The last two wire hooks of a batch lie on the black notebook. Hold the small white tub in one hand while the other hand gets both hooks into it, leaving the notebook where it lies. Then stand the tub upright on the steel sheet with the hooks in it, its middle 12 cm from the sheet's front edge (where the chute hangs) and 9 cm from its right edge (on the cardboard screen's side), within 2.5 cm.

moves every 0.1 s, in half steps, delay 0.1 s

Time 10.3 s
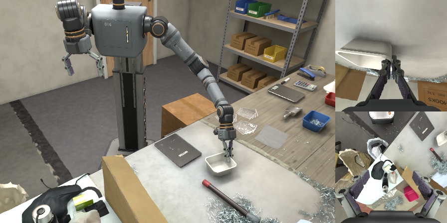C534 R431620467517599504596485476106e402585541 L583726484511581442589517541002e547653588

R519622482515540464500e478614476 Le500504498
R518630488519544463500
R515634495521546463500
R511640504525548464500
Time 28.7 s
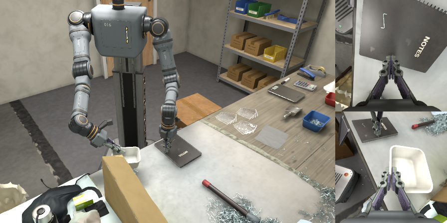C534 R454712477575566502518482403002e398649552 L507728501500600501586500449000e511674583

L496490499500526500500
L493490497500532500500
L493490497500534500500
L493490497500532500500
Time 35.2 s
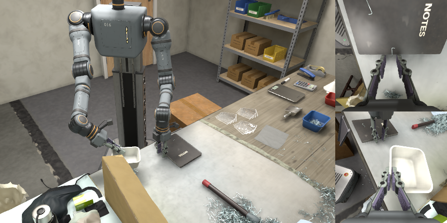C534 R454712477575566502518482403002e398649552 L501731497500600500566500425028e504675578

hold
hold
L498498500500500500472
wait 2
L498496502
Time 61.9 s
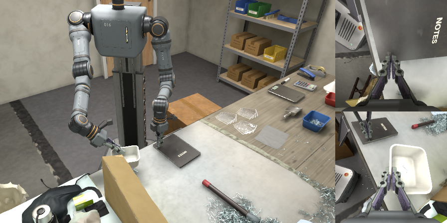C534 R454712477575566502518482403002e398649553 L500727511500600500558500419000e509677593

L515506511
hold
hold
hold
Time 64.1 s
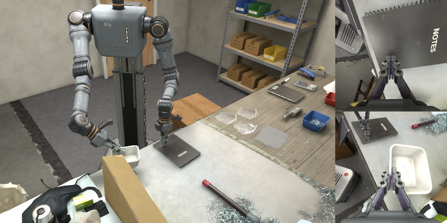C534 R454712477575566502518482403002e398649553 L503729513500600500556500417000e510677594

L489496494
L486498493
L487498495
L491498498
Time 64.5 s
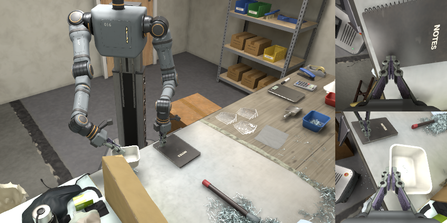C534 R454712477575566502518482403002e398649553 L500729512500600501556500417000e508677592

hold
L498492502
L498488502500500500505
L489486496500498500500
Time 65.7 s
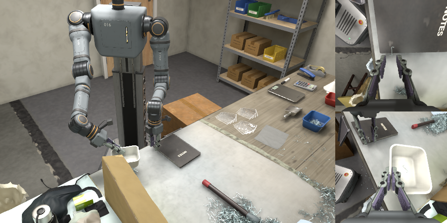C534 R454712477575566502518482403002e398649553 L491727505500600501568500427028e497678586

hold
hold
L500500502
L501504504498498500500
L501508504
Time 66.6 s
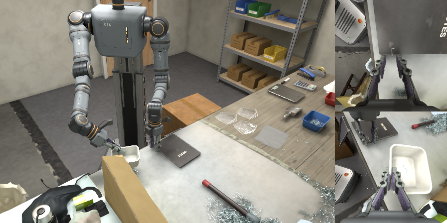C534 R454712477575566502518482403002e398649553 L491729505500600500569500427028e497678587

L498508502
hold
hold
hold
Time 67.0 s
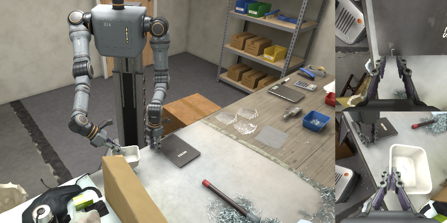C534 R454712477575566502518482403002e398649553 L491731505500600500569500427028e497678587

L498498502500500500472
hold
hold
hold
hold
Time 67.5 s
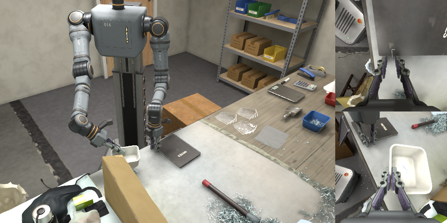C534 R454712477575566502518482403002e398649553 L491731505500600500569500427009e497678587

hold
hold
hold
L498482498
L493462495498500500500
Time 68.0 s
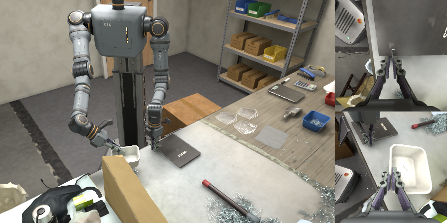C534 R454712477575566502518482403002e398649553 L491730505500600500569500427007e497678587

L485436487493498504500
L477418476490496508500
L468406464483492516500
L462402455478490521500
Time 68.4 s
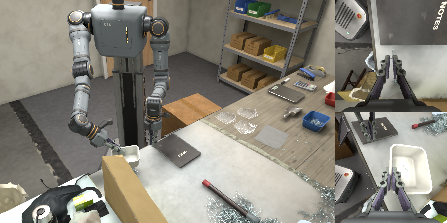C534 R454712477575566502518482403002e398649553 L487716501495600493571499429007e497677584

L459404450474488524500
L455408444472488524500
L448424438471488525500
L437442428471488525500
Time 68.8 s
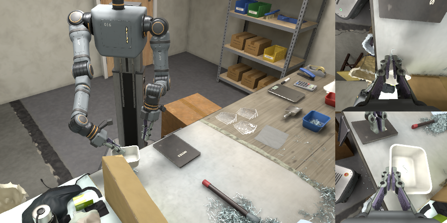C534 R454712477575566502518482403002e398649553 L478698488480594472577498436007e497676579

L429464419471488525500
L429482417472488524500
L437504426476490520500
L451522441483492514500
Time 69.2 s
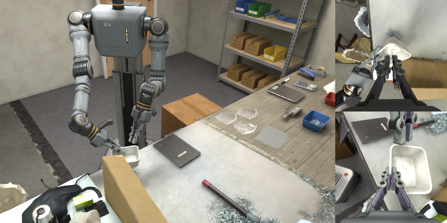C534 R454712477575566502518482403002e398650553 L465696473469585456581500442007e489674575

L465538459488496509500
L478552472
L484560481
L486562484
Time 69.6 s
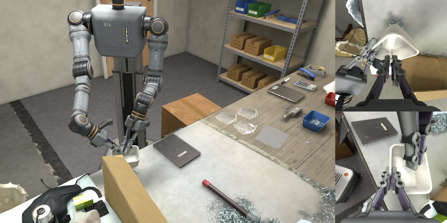C534 R454712477575566502518482403002e398650553 L461704467467582453582500443007e486674574

L489554488
L492542491
L495524497
hold
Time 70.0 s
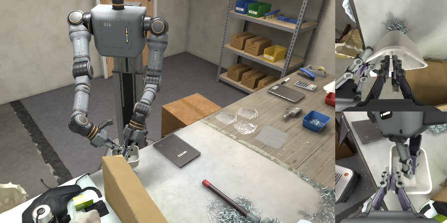C534 R454712477575566502518482403002e398650553 L459713464467582453582500443007e485673573

hold
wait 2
L498500502500498500517
hold
L498498502500500500500
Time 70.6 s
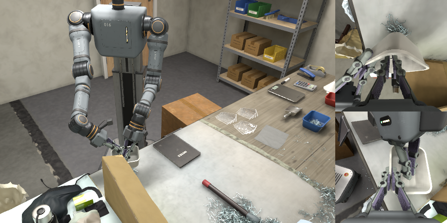C534 R454712477575566502518482403002e398650553 L459713465468582452582500443007e485673573

hold
hold
hold
L501490506
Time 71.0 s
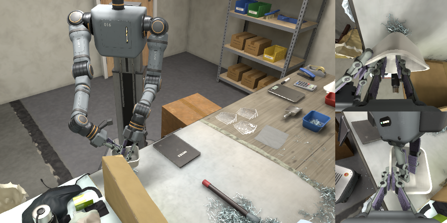C534 R454712477575566502518482403002e398650553 L459713465468582453582500443024e485673573

L504474509
L510448516
L516422525
L521414530500494500500
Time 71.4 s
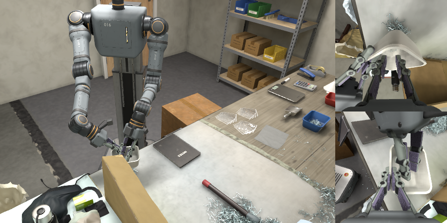C534 R454712477575566502518482403002e398650553 L460707466468582452582500443024e486674574

L525424529501484504500
L526448525501474506504
L524476517502466508500
L521498514504462509506
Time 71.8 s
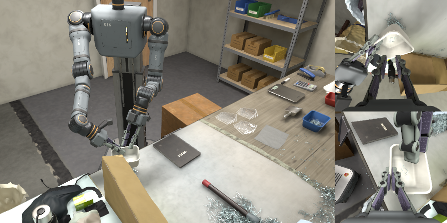C534 R454712477575566502518482403002e398649553 L465694471472581449589502453024e487676578

L521506510504460509500
L521506512502460510509
L521506512502460508500
L521506514502460508500
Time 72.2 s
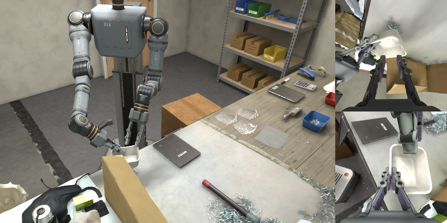C534 R454712477575566502518482403002e398649553 L469695473480581444597509478033e485677582

L521504512502460508500
L521506512502460508504
L521506510502462508500
L517504511502468508500
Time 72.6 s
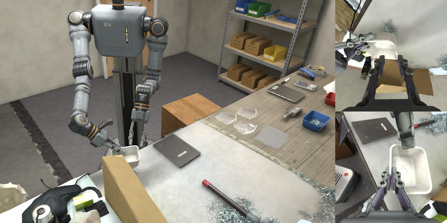C534 R454712477575566502518482403002e398649553 L474697475491581441599514505037e483677586

L512502510501476506500
L508500507500486502500
hold
hold
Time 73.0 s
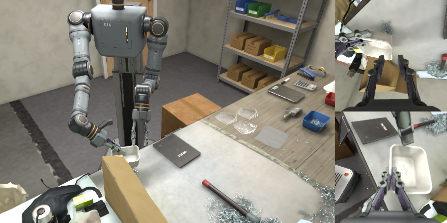C534 R454712477575566502518482403002e398649553 L476698476497581441597517519037e482678587

hold
L499512494500500500497
L497528488500500500492
L496542480
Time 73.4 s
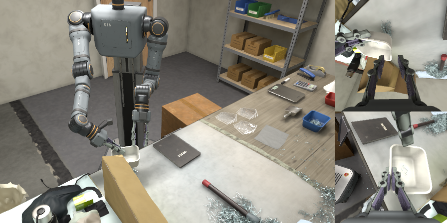C534 R454712477575566502518482403002e398649553 L476701475497581441597517519029e482677587

L495548478500500500494
L496544480
L497536486
L498520492
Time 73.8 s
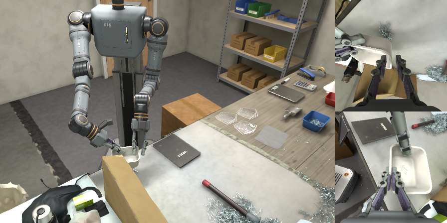C534 R454712477575566502518482403002e398650553 L475710471497581441597517519026e483677584

hold
hold
L498496502500500500474
hold
hold
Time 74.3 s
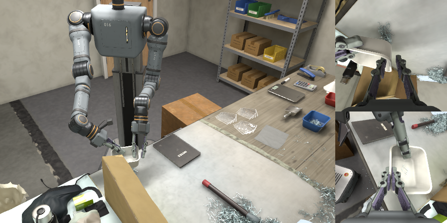C534 R454712477575566502518482403002e398650553 L475710470497581441597517519026e483677584

hold
hold
hold
hold
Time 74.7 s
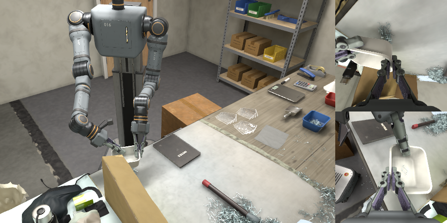C534 R454712477575566502518482403002e398649553 L475710470498581442597516519003e482677584

hold
R499496504500500500500
hold
hold
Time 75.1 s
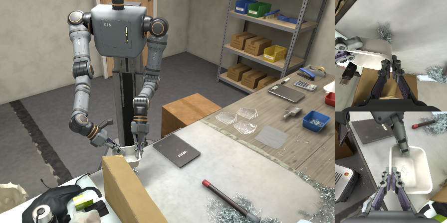C534 R454711477575567502518482403002e398649553 L475710470498581442597516519003e482677584

hold
R499498504500500498520
hold
hold
hold
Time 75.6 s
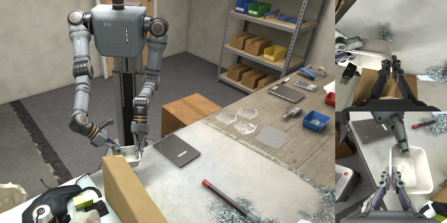C534 R454712477575566502518482403014e398649552 L475710470497581441597517519002e483677584

hold
L500498502
R497496505
R491488506
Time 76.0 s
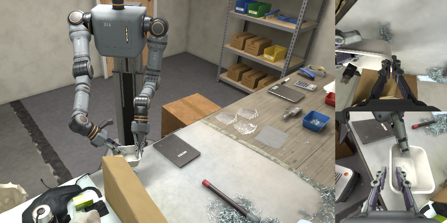C534 R454711477575566502518482403026e398649553 L475710470497581442597517519002e483677584

R483476506502502500500
R471456506500502500503 L497498497498506500500
R457438509500500500508 L493500487498512500500
R435436514 L490502473498522500500
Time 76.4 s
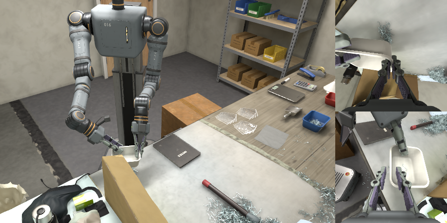C534 R448703477575566501517482403034e397655557 L474710468494581441597517514002e484677583

R417446516502498498508 L487504460500532500500
R402464519 L487504450500538500500
R394474519500500498509 L484506446498542502500
R396482520500500500500 L484506446498544502500
